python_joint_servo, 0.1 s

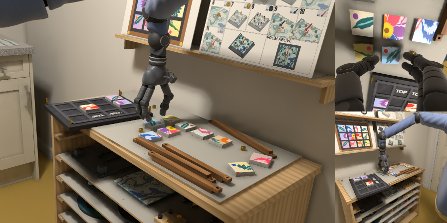R joints 112 35 -126 105 -63 12 -12, 760 -219 62, -1 0 -100, -98 19 1, 61, tips 0 -43 176, 15 41 178, -15 41 178. Torso joints 640. Base. Camera -245 -902 493, 80 50 -33, 55 -83 7
arm.servo_j([1.955, 0.604, -2.206, 1.829, -1.102, 0.207, -0.208])
arm.gripper.move(0.061)
arm.move_thumb(0.000, -0.043, 0.176)
arm.move_index(0.015, 0.041, 0.178)
arm.move_middle(-0.015, 0.041, 0.178)
torso.move(0.640)
base.move(0.000, 0.000, 0.000)

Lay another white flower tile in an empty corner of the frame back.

arm.servo_j([1.950, 0.602, -2.206, 1.827, -1.100, 0.204, -0.209])
arm.gripper.move(0.062)
arm.move_index(0.015, 0.040, 0.178)
arm.move_middle(-0.015, 0.040, 0.178)
